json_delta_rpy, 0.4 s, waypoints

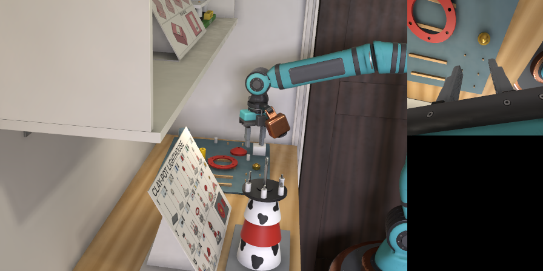R 587 165 886, 0 1 -100, -58 -81 -1, 44. Camera -151 1630 1557, 51 -78 -37, -83 -56 3

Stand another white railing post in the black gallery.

{"arm": {"position": {"x": 65.8, "y": -87.4, "z": -65.5}, "rotation": {"roll": -0.5, "pitch": -0.3, "yaw": 0.0}}}
